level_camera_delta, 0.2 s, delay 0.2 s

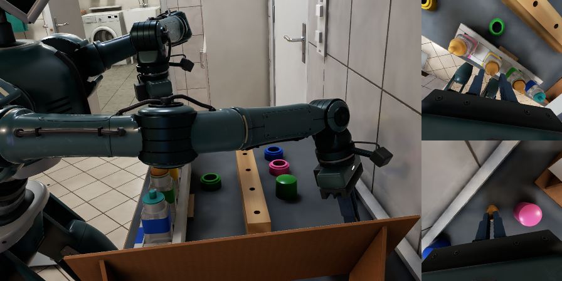R 234 444 612, 23 96 -14, -55 0 -84, 9. L -137 312 822, 1 100 0, 36 -1 -93, 33. Base. Camera 509, -3 39 92, 100 8 0

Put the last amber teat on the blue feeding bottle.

R424457503500508501498 L510485574500498500537 B500500500
